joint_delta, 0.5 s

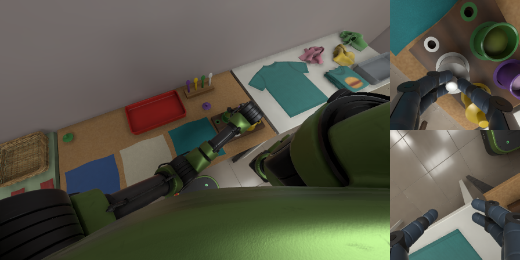R joints 66 12 118 -26 -97 -149, 223 -657 163, 0 0 -100, 32 95 0, 50, tips 0 -34 146, 12 33 147, -12 33 147. L joints -65 31 78 -20 -73 -150, 374 -332 99, 0 0 -100, 82 -57 0, 7, tips 0 11 146, 12 -12 146, -12 -15 147. Torso joints 612. Base. Camera 91 -19 795, 40 -10 -91, -25 -97 0

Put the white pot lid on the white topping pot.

R500500499500500500499t500500500i500500500m500500500 L500498496499505503493t500490496i500506498m500510496 B500500500
